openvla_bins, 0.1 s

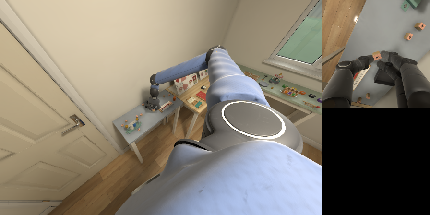R -76 14 1106, -8 59 80, -95 -30 13, 11, tips 0 -18 176, 15 20 178, -15 12 176. Base. Head -43 49. Camera 935, 0 -65 -76

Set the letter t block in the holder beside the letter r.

131 125 130 128 117 118 0 128 128 128 128 128 128 128 128 128 128 128 128 128 128
